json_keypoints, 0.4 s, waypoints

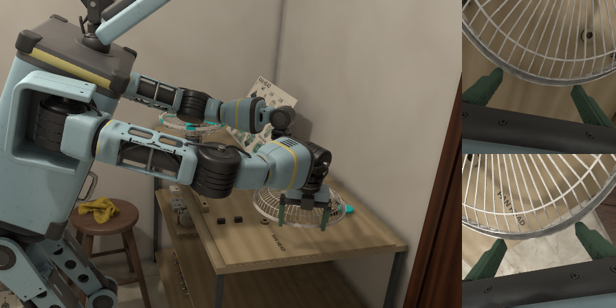R 644 -136 104, 2 13 -99, 98 -21 -1, 104. L 644 139 104, 3 -12 -99, -98 -21 0, 104. Base. Camera 262 -1235 754, 14 92 -37, 99 -13 7
{"right": {"points": [641.0, -151.8, 223.3, 583.0, -122.3, 104.8, 704.4, -149.0, 104.0]}, "left": {"points": [640.2, 153.5, 223.1, 583.1, 125.4, 104.0, 704.2, 151.7, 104.2]}, "base": [0.0, 0.0, 0.000]}

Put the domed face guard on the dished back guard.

{"right": {"points": [641.1, -150.0, 290.3, 583.4, -118.8, 172.2, 704.6, -146.0, 171.1]}, "left": {"points": [639.8, 151.6, 290.8, 582.7, 122.7, 171.9, 703.7, 148.3, 171.9]}, "base": [0.0, -0.2, 0.000]}
